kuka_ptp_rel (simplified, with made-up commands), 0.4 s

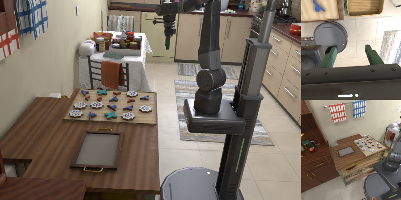R joints 50 17 87 0 76 -50, 276 -361 308, -1 0 -100, 0 -100 0, 70. Torso joints 481. Base. Camera 425 1395 787, -3 -90 -44, -100 1 5

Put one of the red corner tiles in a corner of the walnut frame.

PTP_REL {A1 -10.76, A2 5.10, A3 -0.31, A4 0.01, A5 -4.80, A6 10.75}
